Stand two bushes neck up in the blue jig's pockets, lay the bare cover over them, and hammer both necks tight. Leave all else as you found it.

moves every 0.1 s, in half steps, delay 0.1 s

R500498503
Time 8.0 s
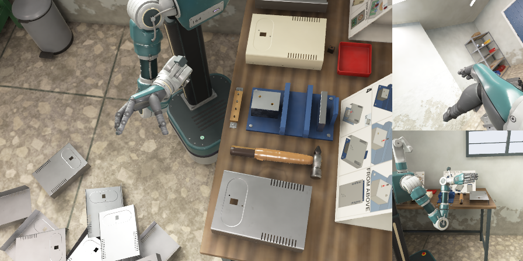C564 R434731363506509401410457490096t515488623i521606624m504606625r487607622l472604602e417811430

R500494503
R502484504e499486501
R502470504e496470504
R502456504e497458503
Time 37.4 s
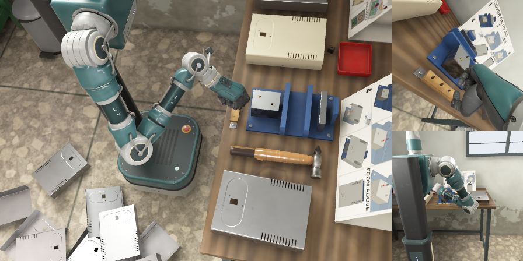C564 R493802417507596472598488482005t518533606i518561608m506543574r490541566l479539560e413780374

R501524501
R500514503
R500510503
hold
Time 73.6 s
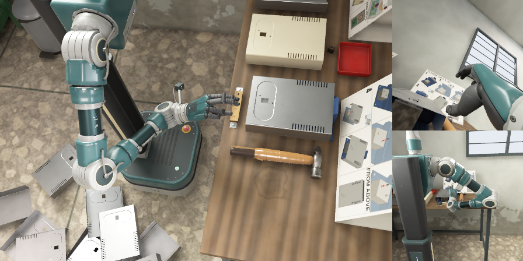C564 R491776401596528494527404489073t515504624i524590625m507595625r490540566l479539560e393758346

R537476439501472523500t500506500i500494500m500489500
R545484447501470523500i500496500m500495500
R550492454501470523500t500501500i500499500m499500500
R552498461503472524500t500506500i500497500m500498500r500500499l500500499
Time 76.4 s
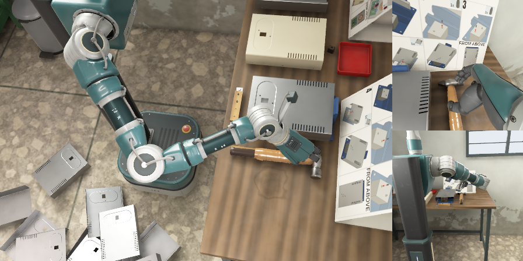C564 R543784370518593532574509433054t515513624i524581625m506582625r490540566l478539560e435743345

R508512500498536509500
R506514503496536507500
R504514501495536506500
R503514503495536506500
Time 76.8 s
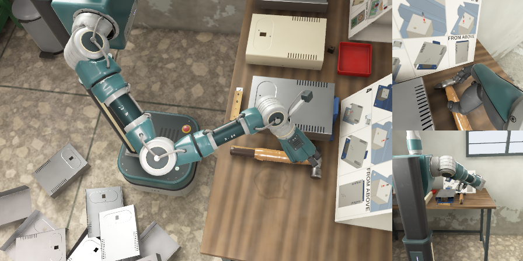C564 R545787370520595525553511416054t515513624i524581625m506582625r490540566l478539560e442745351

R502514504495536506500e533502529
R502514504495536506500
R500512503493536505500
R499512504492536503500
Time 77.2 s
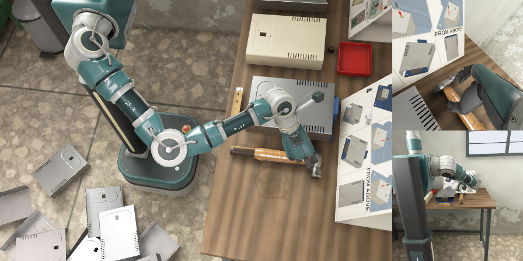C564 R546790369522596516528510404054t515513624i524581625m506582625r490540566l478539560e448746357

R497512506492536503500
R497512506492536503500
R499512504492538503500
R499510504492534503500
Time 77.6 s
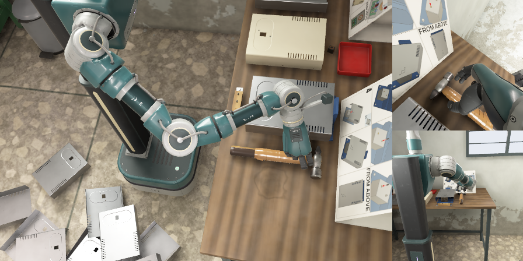C564 R546793370522597504500504400054t515513624i524581625m506582625r490540566l478539560e454748365

R499506504493526502500
R497504503496516502500
hold
hold
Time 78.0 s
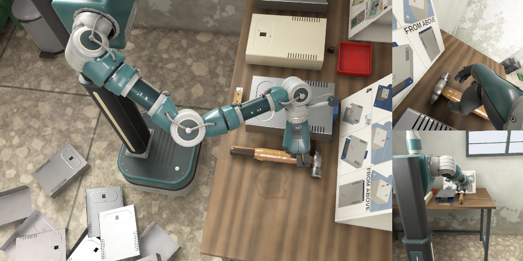C564 R546795370521598497483500401054t515513624i524581625m506582625r490540566l478539560e460748372

hold
R501510501500502500500
R501522501500504500500
R501534501
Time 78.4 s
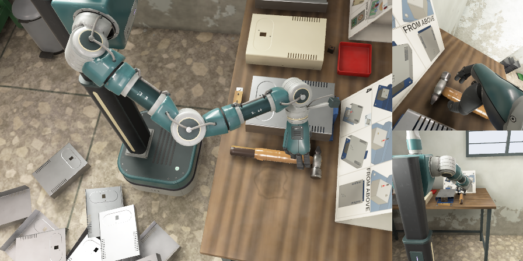C564 R547797369521598497482500402054t515513624i524581625m506582625r490540566l478539560e460748373

R500540500499502499500
R499536501
R497524503e503502506
R496510502500500500500
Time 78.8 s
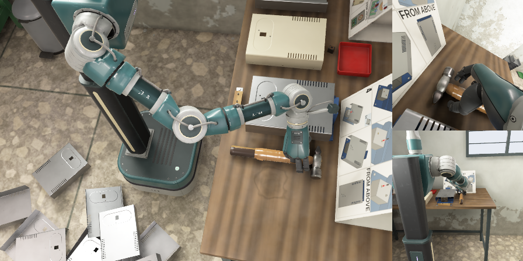C564 R547805369521598496481500402054t515513624i524581625m506582625r490540566l478539560e460750376

R497502500
hold
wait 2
R499500501
R499502501
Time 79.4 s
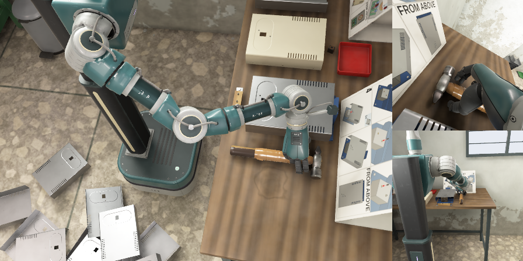C564 R547806369521598496481500402054t515513624i524581625m506582625r490540566l478539560e460750376

R497506503
R497508503
R497510503
R499510501
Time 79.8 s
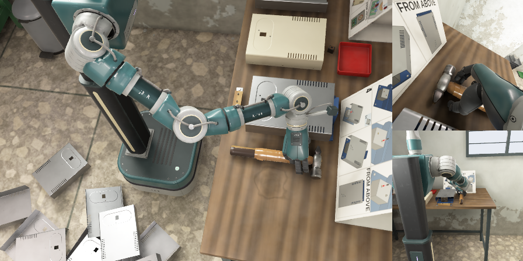C564 R547807369521598496481500402054t515513624i524581625m506582625r490540566l478539560e460750377

R497498503
hold
R499498501m500500501
hold
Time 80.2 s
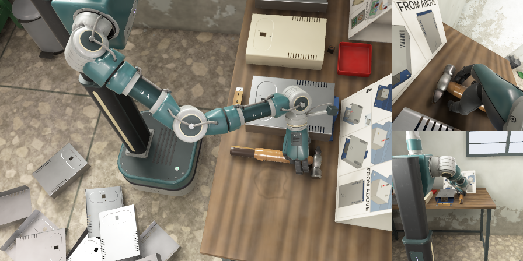C564 R547807369521598496481500402054t515513624i524581625m506582625r490540566l478539560e460751377

hold
hold
Rt500505500i500495500m500495500
hold
Rt500505500i500495500m500495500
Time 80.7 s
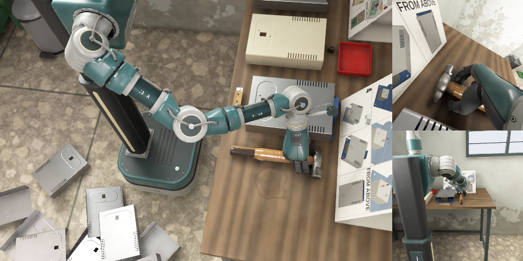C564 R547807369521598496481500402050t515514624i524579625m507580626r490540566l478539560e460750377

Rt500504500i500495500m500495500
Rt500503500i500495500m500495500
Rt500503500i500495500m500495500
Rt500503500i500496500m500495500
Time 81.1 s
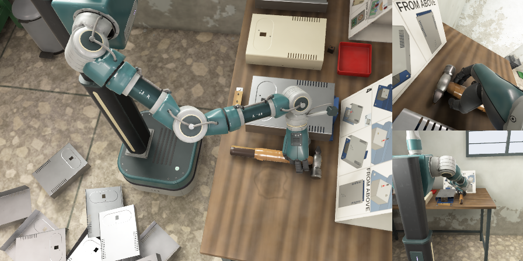C564 R547807369521598496481500402039t515519624i524573625m507575625r490540566l478539560e460750377

Rt500503500i500496500m500495500
Rt500503500i500496500m500495500
Rt500503500i500496500m500494500
Rt500504500i500496500m500494500
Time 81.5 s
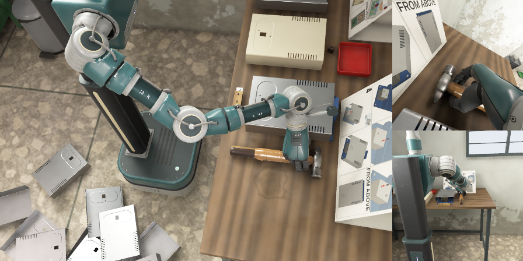C564 R547807369521598496481500402031t515522624i524568625m507570626r490540566l478539560e460750377

Ri500495500m500494500
Rt500504500i500501500m500494500
Rt500504501i500501500m499494500
Rt500501500m499499499
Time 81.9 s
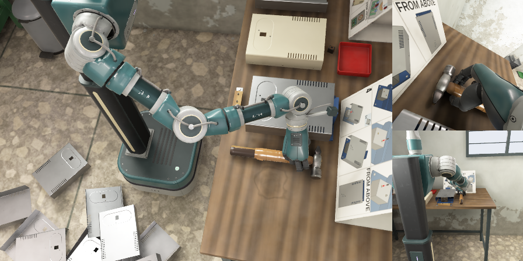C564 R547807369521598496481500402025t515526624i524566626m507565626r490540566l478539560e460750377

Rt500510497i499493498m499494497r500500499l501501499
Rt502523492i498486496m499487494r500500497l501501497
Rt504534485i497480493m499481491
Rr500500497
Rm499482492r500500497l500500498
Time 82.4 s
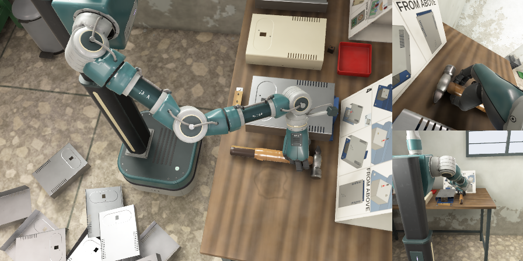C564 R547807369521598496481500402019t515529624i523564625m506563625r490540564l479540557e460750377

Rr500500497l501500498
Rr500500497l501500498
Rr500500497l500501498
hold
Rt503531487i498481494r500501497l500500498
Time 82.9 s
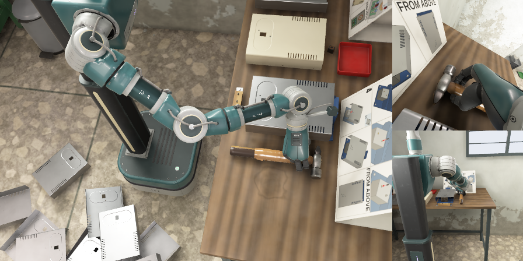C564 R547807369521598496481500402019t515530623i523564625m505563625r490540560l479540554e460751377

R497494503l500501498
R497486503
R497470503
R499448501504500498500r499501499l500501499
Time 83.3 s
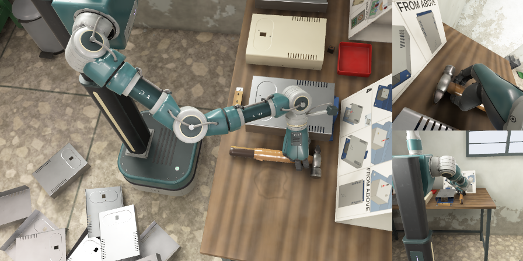C564 R547807369520598496481500402019t515529624i524564625m505563625r490541557l478541552e460751377

R499424501508500497500
R496402502517500496500
R489398506525500496500r500502499
R480412519531500493500e487482464
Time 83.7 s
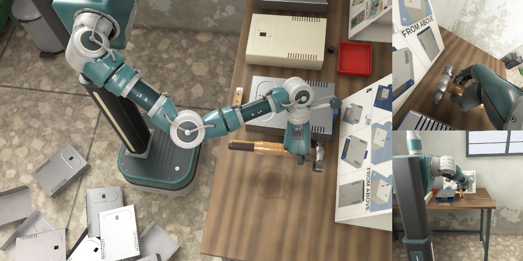C564 R547790370522597506481510402019t514530623i524564626m505563626r490542556l478542551e459747371

R472434531534500493500e480494468
R465454539536500492500e475510477
R461468546536500492500e472518483
R459474549535500494500
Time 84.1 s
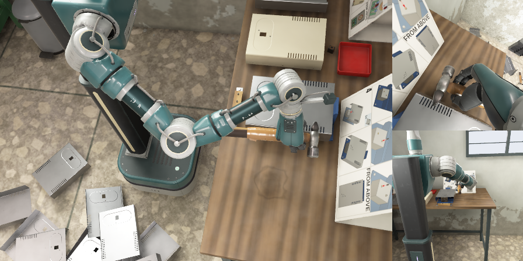C564 R541778377528591530482536408019t514530623i524564626m505563626r490543556l478542551e455747365

R460474547535500494500e472520486
R460474547536500492500e469510475
R460474547536500492500e466498466
R461474549536498492500i497480492e464492462
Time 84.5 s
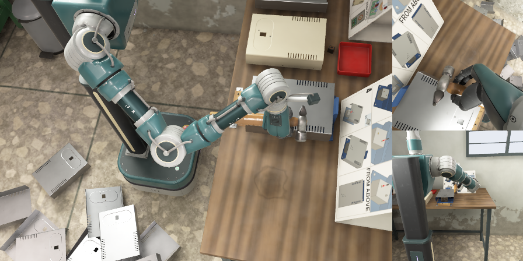C564 R532773388532579553485559421019t514530623i524564626m505563626r490543556l478542551e448751361

R460476550535498494500e463496466
R460478550535500494500e462510479
R460478550536500492500e461522489
R460478550536498492500
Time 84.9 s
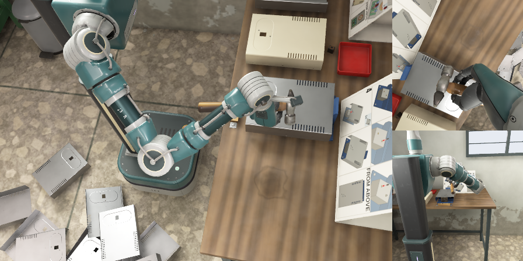C564 R524768399536560571488579439018t513531623i525564626m505563626r490543556l478542551e440751354

R460476550536498492500
R460478550536500492500t507529488i495479492m500482491
R460480550535500494500
R462478552535498494500
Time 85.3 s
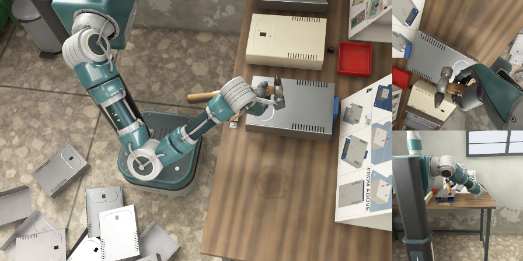C564 R516763410539537585493593463017t513531623i524564626m505563626r490543556l478542551e431758354

R462478552536498492500
R460478553536500492500e456548531
R464480549532500494500
R472484540525500496500
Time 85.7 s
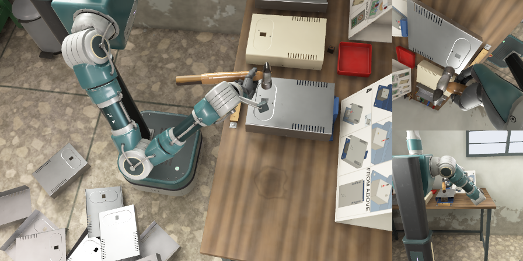C564 R508757421540511591498599489017t515532623i522565626m505562625r490543556l478542551e422767358

R482490526517500496500
R489494515
R495496506
R497498503500498500500
